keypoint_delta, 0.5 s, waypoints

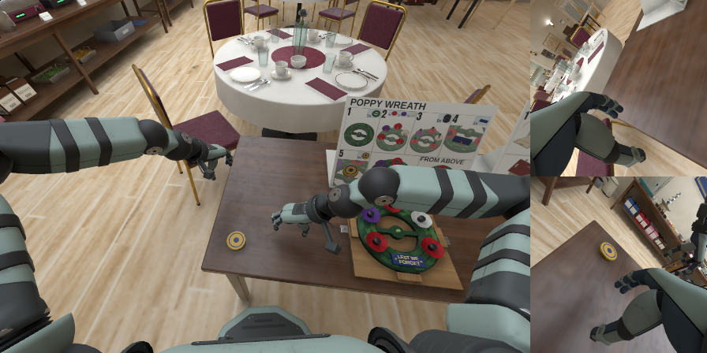R 70 540 238, 1 100 -2, -95 2 33, 65, tips 12 1 105, 20 78 105, 6 79 105, -8 34 56. L -140 505 425, 0 100 0, -54 0 -84, 60, tips 12 -3 105, 20 -76 105, 6 -76 105, -8 -34 56. Base. Camera 602, 0 79 62, 100 0 0

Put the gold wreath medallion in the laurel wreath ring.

R363518498487500486512499518t500500500i500500501m500500500r500500500 L499500500498500496502500503t500500500i500500500m500500500r500500499 B500500500
